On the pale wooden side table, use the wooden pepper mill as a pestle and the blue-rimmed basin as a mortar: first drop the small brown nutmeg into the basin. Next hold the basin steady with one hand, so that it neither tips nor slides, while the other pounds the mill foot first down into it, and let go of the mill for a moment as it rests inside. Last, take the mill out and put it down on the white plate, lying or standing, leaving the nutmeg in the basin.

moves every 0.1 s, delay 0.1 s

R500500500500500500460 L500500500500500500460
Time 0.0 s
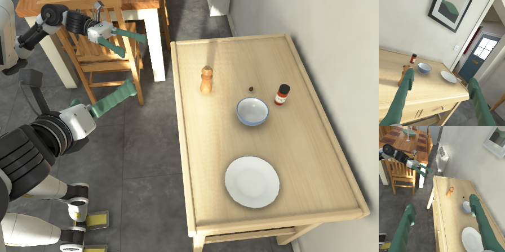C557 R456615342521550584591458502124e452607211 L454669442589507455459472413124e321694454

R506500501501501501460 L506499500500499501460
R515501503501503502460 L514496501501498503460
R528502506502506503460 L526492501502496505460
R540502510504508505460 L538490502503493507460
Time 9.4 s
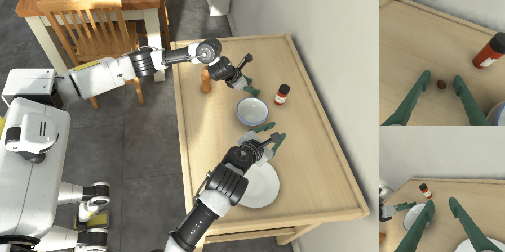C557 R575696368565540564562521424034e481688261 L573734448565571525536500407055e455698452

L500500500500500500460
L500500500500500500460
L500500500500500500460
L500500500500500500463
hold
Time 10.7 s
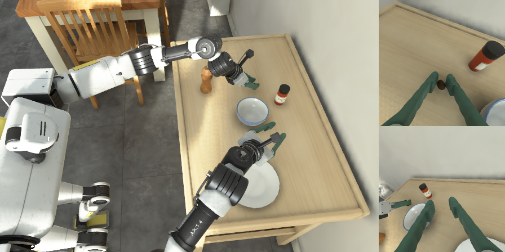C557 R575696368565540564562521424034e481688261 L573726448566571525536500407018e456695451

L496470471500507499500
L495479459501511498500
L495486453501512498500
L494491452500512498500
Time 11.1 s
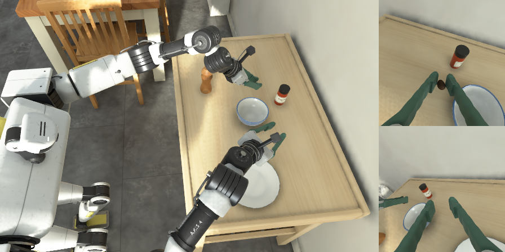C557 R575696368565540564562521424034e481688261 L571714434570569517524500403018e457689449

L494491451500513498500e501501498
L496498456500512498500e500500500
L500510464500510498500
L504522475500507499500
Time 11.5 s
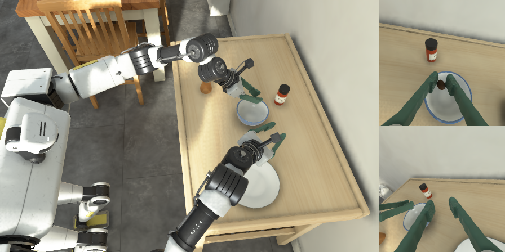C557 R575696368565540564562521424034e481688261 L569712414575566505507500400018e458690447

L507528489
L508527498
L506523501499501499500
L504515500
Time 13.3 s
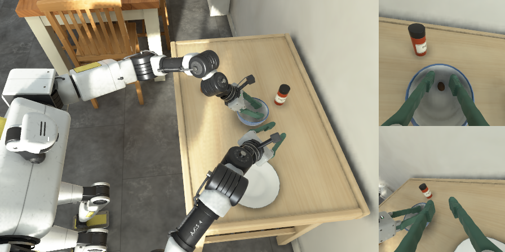C557 R575696368565540564562521424034e481688261 L573726409575566501502500400034e457699448

L498466501
L493459504
L480462511500501500500e493470512
L467472520e481471531
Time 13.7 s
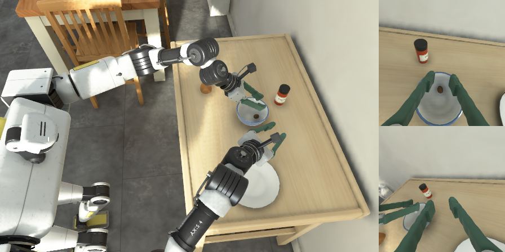C557 R575696368565540564562521424034e481688261 L570710410576565501501500400034e458691447

L459481526500501501500e473473540
R499499501 L457487526500502502500e468476542
L457488525500503502500e464476541
R501500501 L457484525e462473537
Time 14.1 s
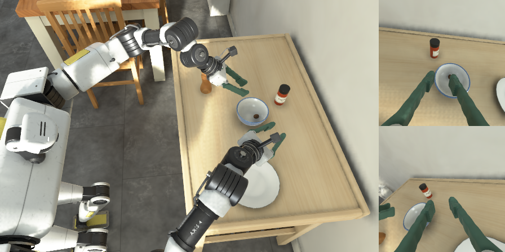C557 R575696368565540564562521424034e481688261 L553702421576565500499500400034e447680463

R501504507 L457483525500502502500e459473532
R500508514 L457481524e458474529
R501515523 L457483525500502502500e456478527
R503517530 L458484525499503502500e458487525
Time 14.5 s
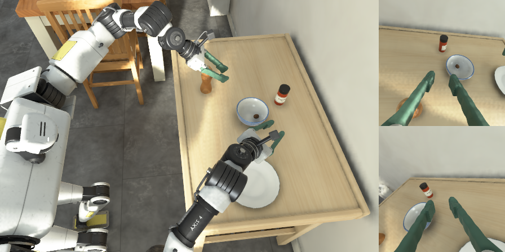C557 R575699372565540564562521424034e481688264 L534694432575566498497500400034e430668478

R502520536 L456490526e461500524
R503521538 L456496526500502501500e461506523
R503521536 L457502525500502501500
R502518532 L460505523500502501500
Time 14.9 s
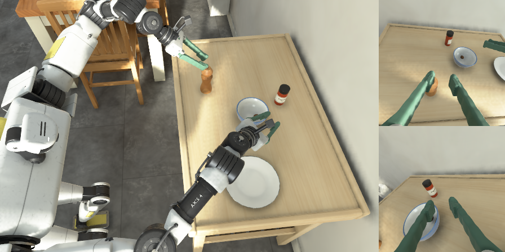C557 R576707388565540565562521425034e480690278 L515690443575566495494500400034e411667489

R501514524 L469504518500502501500
R501509516 L479503512
R501505507 L490502506
L497501502
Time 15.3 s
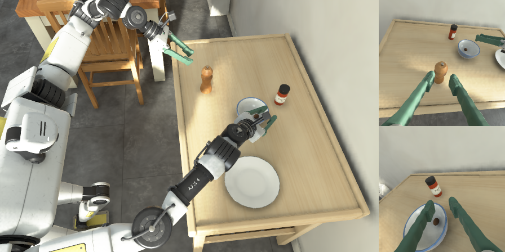C557 R577713398565540565562521424034e476691291 L503691450575566494492500400034e398672496

hold
hold
R500503501 L507506499500500500540
R500506501 L515513499500500500540
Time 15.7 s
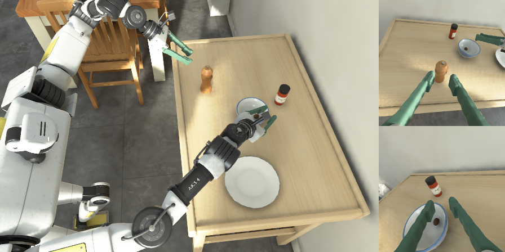C557 R577713398565540564562521424034e476692292 L503692450574567494492500400034e397672496

R500510501 L521518498500500500540
R499511501 L523520498500500500540
R499512501 L522521498500500500535
R499513501 L520522499
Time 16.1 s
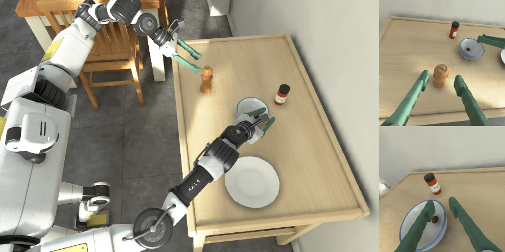C557 R577717398565540564562521424034e476694291 L512700450574567494492500400066e402674495

R499512502 L519523498
R499511502 L518523499
R499509501 L516520499
R499507500 L512516499
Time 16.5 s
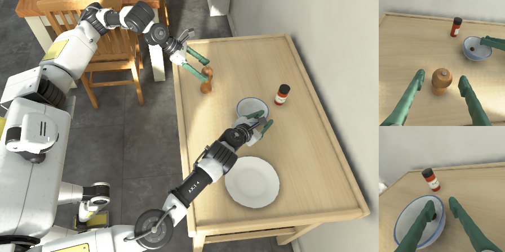C557 R576723399565540564562521424034e476697291 L520710449574567494492500400080e407678494

R500503500 L507508499
hold
hold
hold
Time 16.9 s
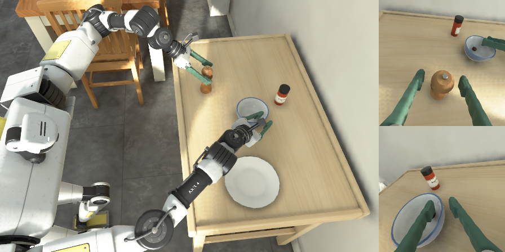C557 R576724399565540564562521424034e476698291 L523713449574567494492500400080e409680493

hold
hold
hold
L499500500
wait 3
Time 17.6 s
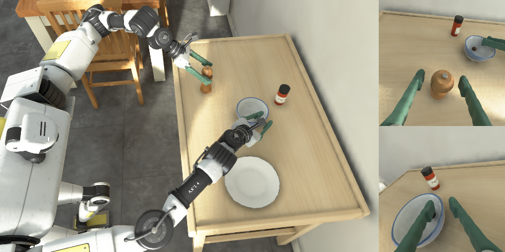C557 R576724399565540564562521424034e476698291 L523713449574567494492500400080e408680494

R500500500500500500466 L500500500500500500460
L500500500500500500460
L500500500500500500460
L500500500500500500460
L500500500500500500462
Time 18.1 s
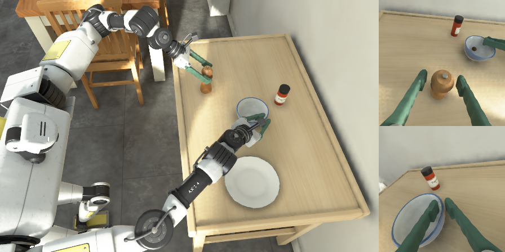C557 R576724399565540564562521424008e476698291 L523713449574567494492500400063e408680494

hold
L500501500
hold
L500496500
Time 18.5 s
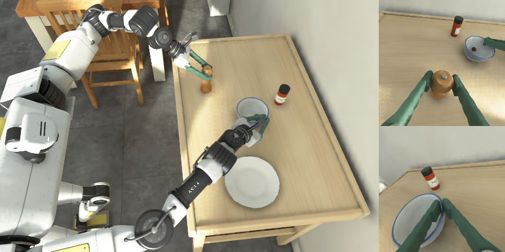C557 R576724399565540564562521424004e476698291 L523713449574567494492500400041e408680493

L500487500e501492498
L502473499e505485495
L504462496e511480491
L512462489e519478486
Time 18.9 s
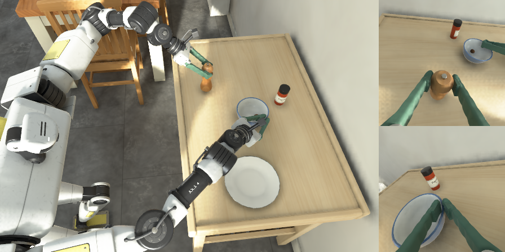C557 R576724399565540564562521424004e476698291 L523707449574567494492500400041e409676492

L524471478
L533482470
L537489468
L537492467
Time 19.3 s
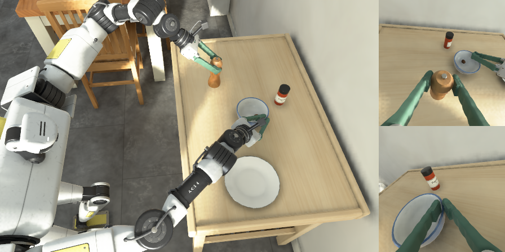C557 R576724399565540564562521424004e476698291 L532694440573567493492499400041e421667484

L537493467
L538493467
L538494466
L536494467e526489463
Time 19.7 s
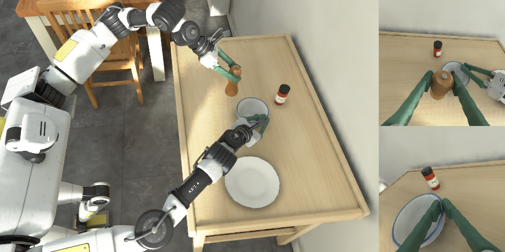C557 R576724399565540564562521424004e476698291 L549691425573568494492500400041e437662469

L535493469e522487462
L530493474e520493465
L522496481e514497474
L513499490
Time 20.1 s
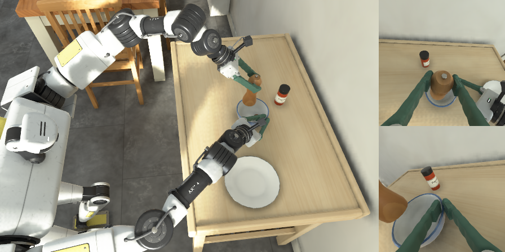C557 R576724399565540565562521424004e476698291 L564688412573568494492500400041e448658451

L505498497
hold
hold
hold
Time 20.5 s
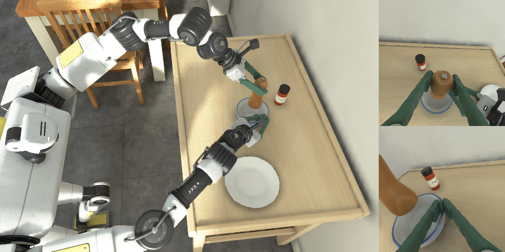C557 R576724399565540564562521424004e476698291 L567687409574567494492500400041e450657447

L502506499
L503512499
L505517499
L505521500
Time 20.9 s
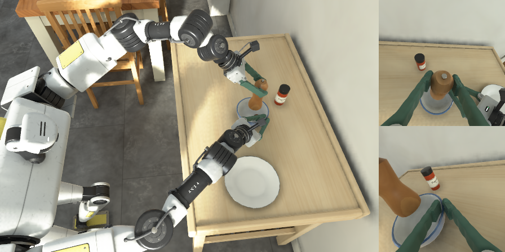C557 R576724399565540564562521424004e476698291 L568690409574567494492500400041e451659448

L503535500
L501543500
L500530500
L499507500500501500500
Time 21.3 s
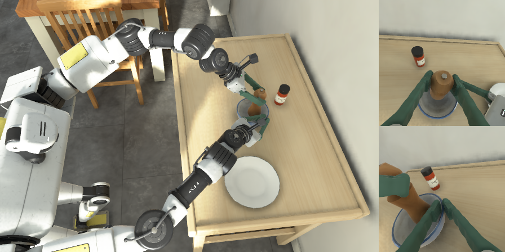C557 R576724399565540564562521424004e476698291 L569702408574567494492500400041e452667451

L500489500
L500475501
L500471500
L499482500
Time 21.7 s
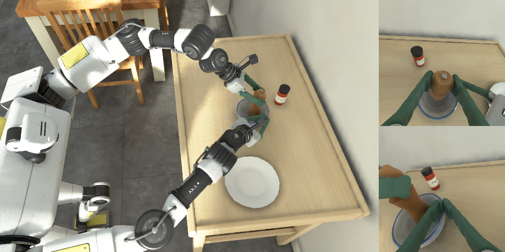C557 R576724399565540565562521424004e476698291 L570701408574567493491500400041e452665450

L500512500
L501536500
L501531500
L500508500
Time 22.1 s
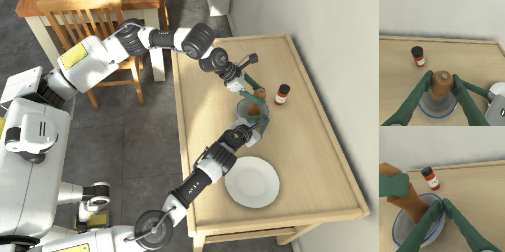C557 R576724399565540564562521424004e476698291 L569702408574567494491500400041e452667451

L499488501
L500474501
L500471500
L499482500
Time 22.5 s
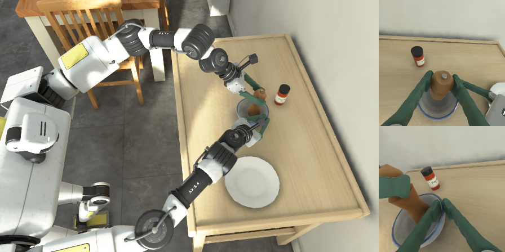C557 R576724399565540565562521424004e476698291 L570701409574567493491500400041e452665450

L500512500e499504504
L501537500e500517511
L501531500
L498508501
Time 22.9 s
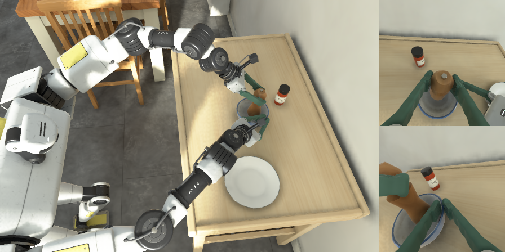C557 R576724399565540564562521424004e476698291 L569702408574567494491500400041e452666451

L491494502
L486487502
L487490501
L489500502
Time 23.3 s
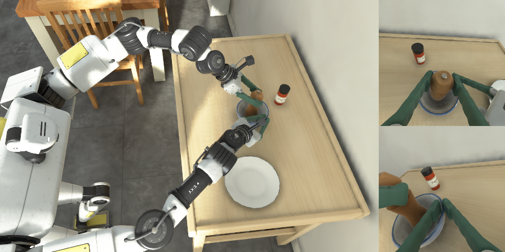C557 R576724399565540565562521424004e476698291 L567704409574567493491500400041e450666454

L494506501
L497507500
L498504500
hold
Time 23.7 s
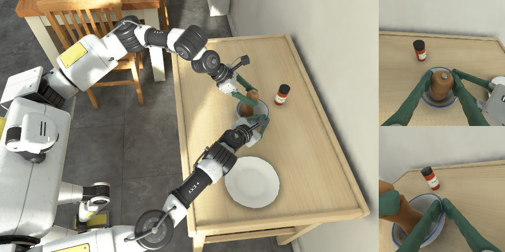C557 R576724399565540565562521424004e476698291 L563705409574567494491500400041e449667457

hold
hold
L501501500
L501503500
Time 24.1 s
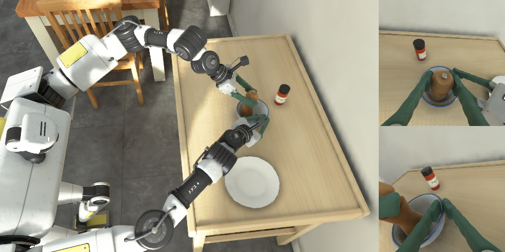C557 R576724399565540564562521424004e476698291 L563705409574567493491500400041e448667457

L501505500
L502505500
L503505500
L503504499
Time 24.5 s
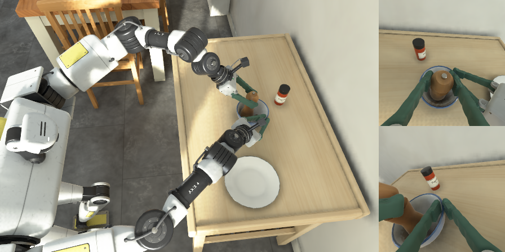C557 R576724399565540565562521424004e476698291 L563707409574567494491500400041e449669457

L503504499
L504504500
L504505500
L503504499
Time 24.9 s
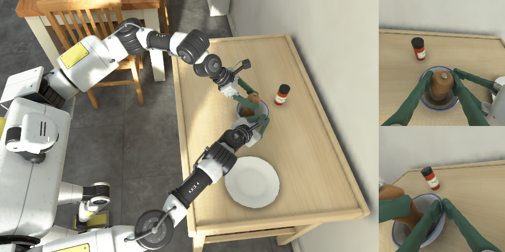C557 R576724399565540564562521424004e476698291 L565709409574567494491500400041e450670456

L503504499
L502503500
hold
hold
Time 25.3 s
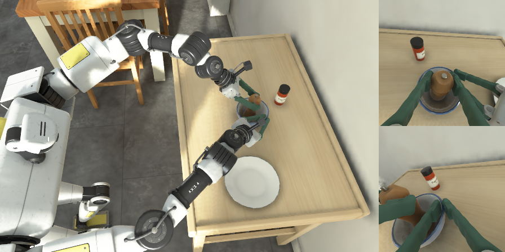C557 R576724399565540564562521424004e476698291 L566711409574567493491500400041e450670456

L501502500500500500533
hold
hold
hold
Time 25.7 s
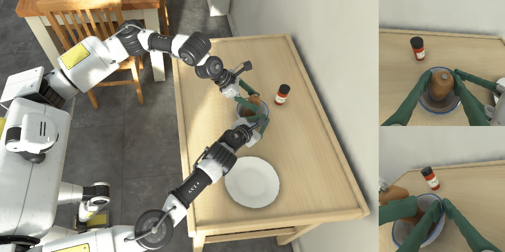C557 R576724399565540564562521424004e476698291 L566711409574567493491500400048e450671456

hold
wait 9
L500500500500500500460
L500500500500500500460
L500500500500500500460
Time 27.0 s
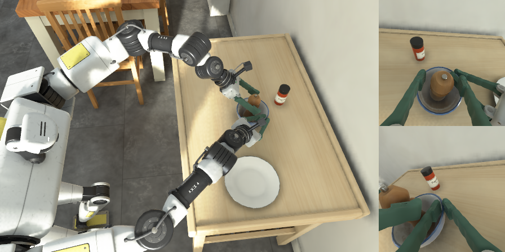C557 R576724399565540564562521424004e476698291 L567711409574567493491500400074e450671456

hold
L500500500500500500461
hold
hold
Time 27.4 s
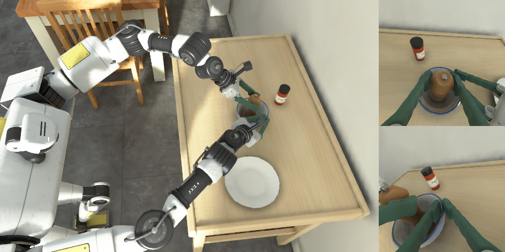C557 R576724399565540564562521424004e476698291 L567711409574567493491500400042e450671456

hold
L499499500
L498490501
L497478503
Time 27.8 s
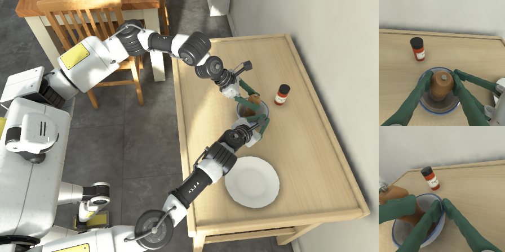C557 R576724399565540564562521424004e476698291 L566711409574567494491500400041e450670456

L497463504
L496455504
L496452504
L497457504
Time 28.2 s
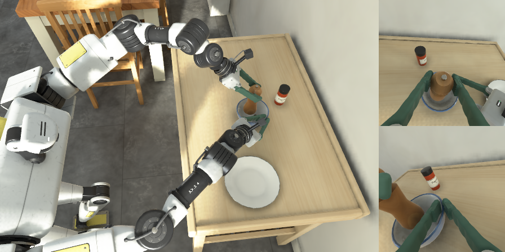C557 R576724399565540565562521424004e476698291 L565699410574567493491500400041e449663454

L498467503
L498478502
L499490501
hold
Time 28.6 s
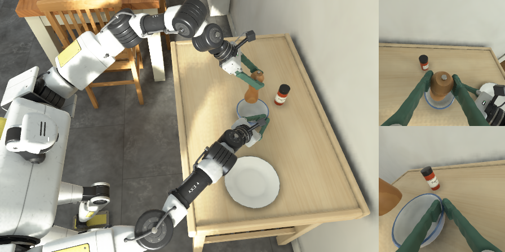C557 R576724399565540564562521424004e476698291 L564682412574567493491500400041e448655450

hold
hold
R500500500500500500528
hold
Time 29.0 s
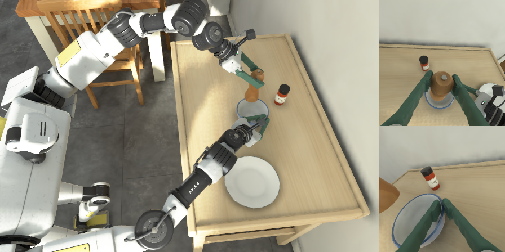C557 R576724399565540565562521424004e476698291 L564681412574567494491500400041e448655449

hold
hold
hold
L500499500
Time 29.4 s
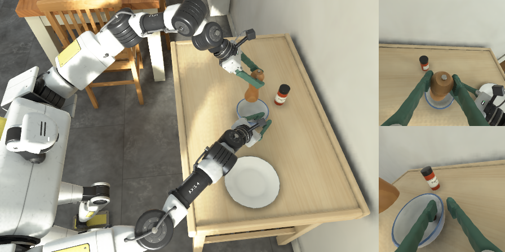C557 R576724399565540565562521424030e476698291 L564681412574567493491500400041e448655450

R500497500
R501488499
R499478494499500500500
R492473482498500501500
